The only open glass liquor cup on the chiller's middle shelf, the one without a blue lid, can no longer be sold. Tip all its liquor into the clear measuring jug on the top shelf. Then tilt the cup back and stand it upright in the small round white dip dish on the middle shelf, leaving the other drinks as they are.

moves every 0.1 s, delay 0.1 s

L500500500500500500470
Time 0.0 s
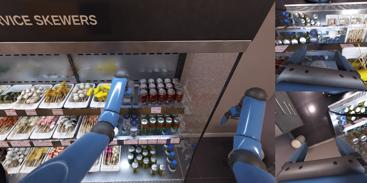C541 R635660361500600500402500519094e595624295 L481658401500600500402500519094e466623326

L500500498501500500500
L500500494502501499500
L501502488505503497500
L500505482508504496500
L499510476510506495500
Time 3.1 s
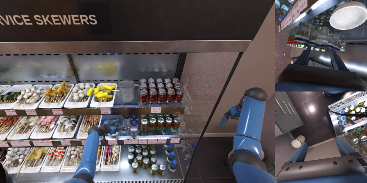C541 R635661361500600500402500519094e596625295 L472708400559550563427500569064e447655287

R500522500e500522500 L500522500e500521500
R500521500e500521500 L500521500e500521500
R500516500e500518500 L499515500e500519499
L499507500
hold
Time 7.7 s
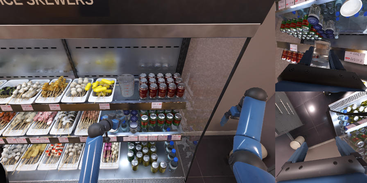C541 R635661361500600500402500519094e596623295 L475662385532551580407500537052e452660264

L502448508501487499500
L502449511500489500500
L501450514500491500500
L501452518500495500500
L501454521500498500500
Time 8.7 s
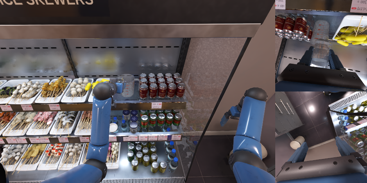C541 R635661361500600500402500519094e595623295 L476617406516551585402500518052e459646303

L500493509
L500497503
L500498500
hold
hold
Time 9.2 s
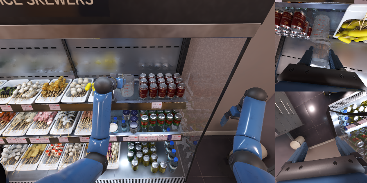C541 R635661361500600500402500519094e595623295 L476615409516550585402500518052e459644305

L500499503
L499499507
L499499513
L499499519
L499498526
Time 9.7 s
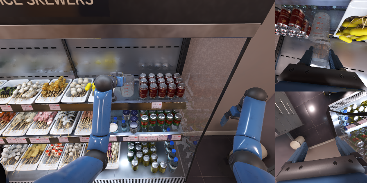C541 R635661361500600500402500519094e595623295 L476615415516550585402500518052e459642309

L498498531501500501500
L496497533501502506500
L495496532501504510500
L495495524500506514500
L494495516499507516500
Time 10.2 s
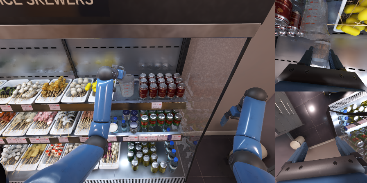C541 R635661361500600500402500519094e595623295 L474614432514552584404486524052e459632319

L495496510498508516500
L495497506497508516500
L496497503496508516500
L496497502497508515500
L497498502498508514500
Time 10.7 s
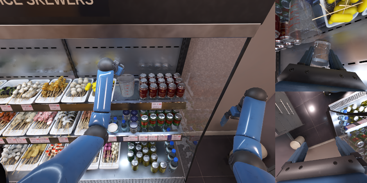C541 R635661361500600500402500519094e595623295 L472613436509560579417461539052e459625325

L497499502498508512500
L498499502500507511500
L499498502502506510500
L499499502502506509500
L499499502503506509500
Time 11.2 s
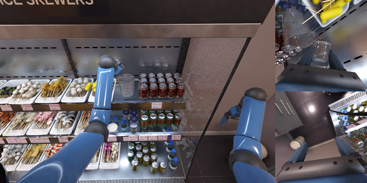C541 R635661361500600500402500519094e595623295 L471613437507562578433445549052e460623326

L499499502503505509500
L500500502504505508500
L500499502504505508500
L500499502504505508500
L500499502505504509500
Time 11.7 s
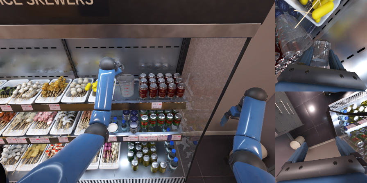C541 R635661361500600500402500519094e595623295 L471613439505557582448432551052e460625325

L500500501505504509500
L501500501505505508500
L501500502505504508500
L500500501505504508500
L501500501505504509500
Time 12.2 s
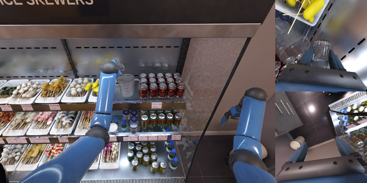C541 R635661361500600500402500519094e595623295 L471614440503550587464420548052e460628323

L501500501505503509500
L501500500505503508500
L501500500505503508500
L501501500505503509500
L501501500505503509500
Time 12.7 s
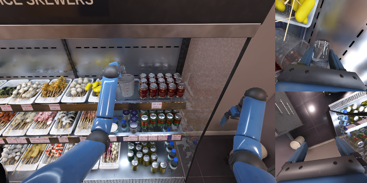C541 R635661361500600500402500519094e595623295 L472614441501542591481411542052e461631320

L501501500505503509500
L501501500505503509500
L502500500505503509500
L502499499505502509500
L502499499505502509500
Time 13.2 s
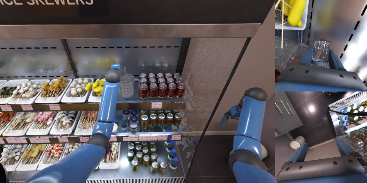C541 R635661361500600500402500519094e596623295 L472615441499534594499406534052e462634317

L502499499505502509500
L502498499505502509500
L502498499504502510500
L502498499504501511500
L502497498505501511500
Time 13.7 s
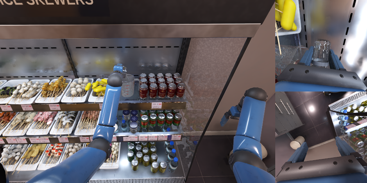C541 R635661361500600500402500519094e595623295 L473615441498526596516405526052e462636315

L503496498505501512500
L504496498504502515500
L504496498504502517500
L504496498504501517500
L504496497503500516500
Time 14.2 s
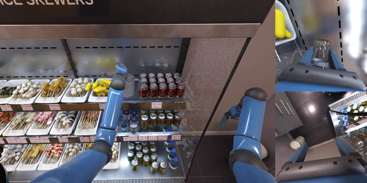C541 R635661361500600500402500519094e595623295 L475613440494516599545412517052e464638312

L503497498501500513500
L503497498500500511500
L502498499500500508500
L501499499500500504500
hold
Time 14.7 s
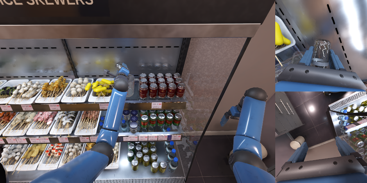C541 R635661361500600500402500519094e595623295 L477612439491514599560422516052e465638311

L500499499500500501500
hold
hold
hold
hold
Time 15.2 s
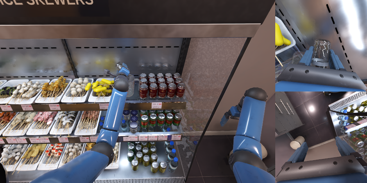C541 R635661361500600500402500519094e595623295 L477612439491514599561422516052e465638311

L499499499
hold
hold
L500499500
hold
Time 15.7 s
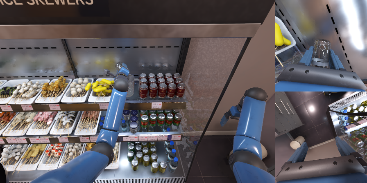C541 R635661361500600500402500519094e595623295 L477612439491514599561422516052e465639311

hold
hold
L499499499500500498500
L499500500500500495500
L497501500500500491500
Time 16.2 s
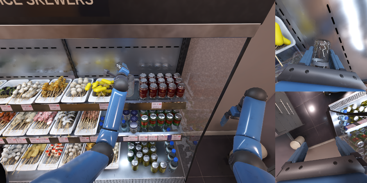C541 R635661361500600500402500519094e595623295 L477612439492514599558420517052e465638311

L496501501500500488500
L496502501499500485500
L496503502498499482500
L495503502496498482500
L495503501495498482500
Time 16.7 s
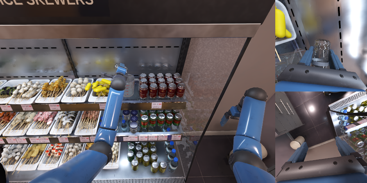C541 R635661361500600500402500519094e596623295 L474613440495520598532407520052e463638313

L496503499494498483500
L497502497494498483500
L497500495493498483500
L496499492492497484500
L496497487492496484500
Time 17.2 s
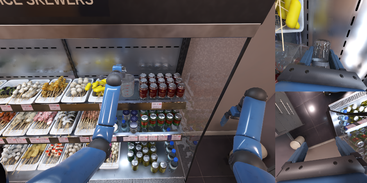C541 R635661361500600500402500519094e595623295 L472614439499533594500406533052e462636315

L497497483492496484500
L498496480492495484500
L498496477491495485500
L498497473491494485500
L499498469491494485500
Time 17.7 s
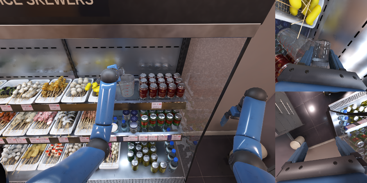C541 R635661361500600500402500519094e595623295 L471613429502546589472415545052e461636315

L499500464491493485500
L499501460492492485500
L500505457493492485500
L500508456493492486500
L501513456493491485500
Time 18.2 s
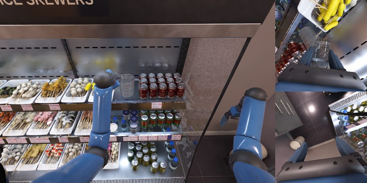C541 R635661361500600500402500519094e595623295 L471615405506559581441437550052e460642308

L501519457494491485500
L501525462497491485500
L501529467499490485500
L501534473501490484500
L500537479503491484500
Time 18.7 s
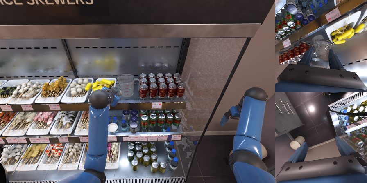C541 R635661361500600500402500519094e595623295 L471627387509561579419458541052e458652293

L499539486504492484500
L499540491504492484500
L498541495503492484500
L496542498502492484500
L495543500501493484500
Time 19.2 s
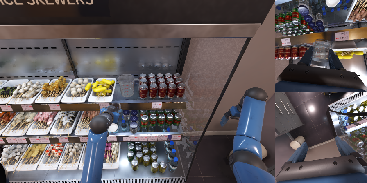C541 R635661361500600500402500519094e596623295 L470652381514552584404487524052e453661263

L493545502500494486500
L489547505500496492500
L485548507
L483548511
L481547517500500500500
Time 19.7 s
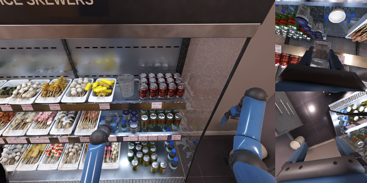C541 R635661361500600500402500519094e595623295 L464678385515550585402500518052e452661256

L480545522
L482542524
L486538523
L491533519
L495524513
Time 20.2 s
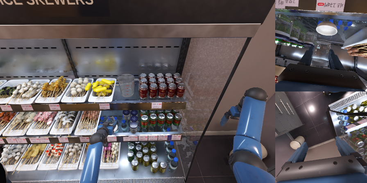C541 R635661361500600500402500519094e596623295 L456701397516550585402500518052e451660267

L498514507
L500506502
hold
hold
hold
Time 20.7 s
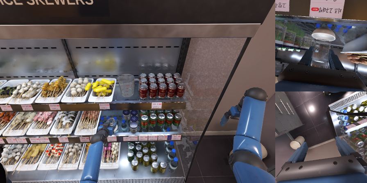C541 R635661361500600500402500519094e595623295 L455705399515550585402500518052e450659270

hold
hold
hold
L501499500
hold
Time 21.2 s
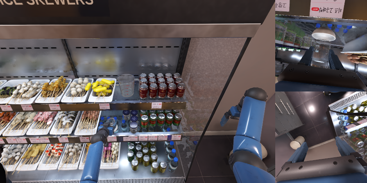C541 R635661361500600500402500519094e595623295 L455705399515550585402500518052e450659270

hold
L500500500
hold
L500501500
L500505500
